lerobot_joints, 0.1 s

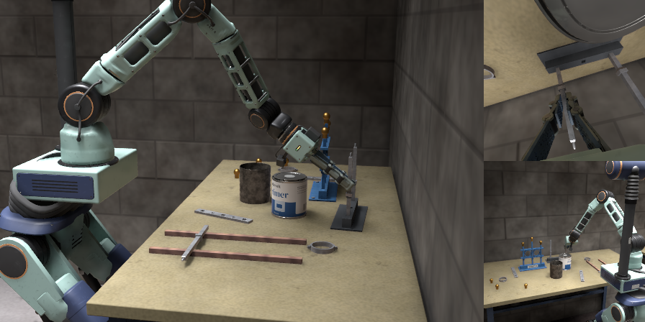R joints -8 42 18 111 -128 37 141, 674 154 121, 79 -7 -61, 9 100 0, 9. Torso joints 291. Base. Camera 679 -1389 533, -18 96 -23, 98 18 0
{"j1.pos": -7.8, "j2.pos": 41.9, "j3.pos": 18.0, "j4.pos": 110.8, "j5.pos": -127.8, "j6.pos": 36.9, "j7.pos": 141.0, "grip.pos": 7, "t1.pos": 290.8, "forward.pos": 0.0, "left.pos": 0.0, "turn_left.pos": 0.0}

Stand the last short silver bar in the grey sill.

{"j1.pos": -7.4, "j2.pos": 42.1, "j3.pos": 18.2, "j4.pos": 111.0, "j5.pos": -128.9, "j6.pos": 36.9, "j7.pos": 141.5, "grip.pos": 26, "t1.pos": 290.9, "forward.pos": 0.0, "left.pos": 0.0, "turn_left.pos": 0.0}
